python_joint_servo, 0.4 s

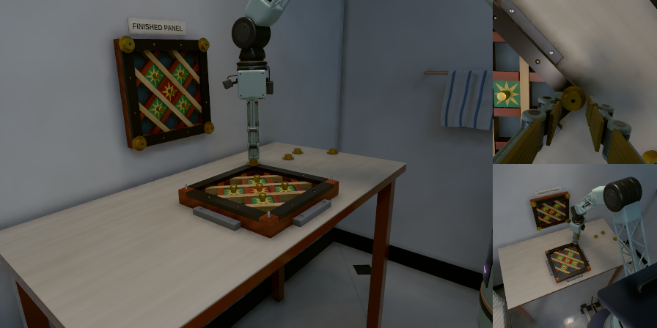R joints -6 36 106 0 37 147, 769 80 88, 1 0 -100, 63 -78 1, 38. Torso joints 23. Base. Camera 92 876 359, 64 -71 -29, -75 -66 -3
arm.servo_j([-0.108, 0.628, 1.855, -0.001, 0.650, 2.572])
arm.gripper.move(0.038)
torso.move(0.023)
base.move(0.000, 0.000, 0.000)

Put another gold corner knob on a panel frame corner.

arm.servo_j([-0.041, 0.611, 1.841, 0.000, 0.686, 1.960])
arm.gripper.move(0.046)
